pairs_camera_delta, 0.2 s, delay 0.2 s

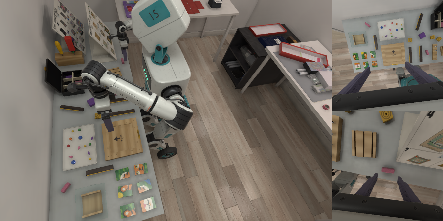R -339 -444 1468, -10 52 85, -33 -83 46, 72. L -247 18 776, -10 51 85, -28 -84 47, 128. Base. Camera 1121, 10 -51 -85

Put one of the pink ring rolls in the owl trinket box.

R: position x=-19 y=+19 z=+18 rotation rx=+0.1 ry=-0.3 rz=-0.4 grip=-8 | base forward=+0 left=+0 turn_left=+0.0
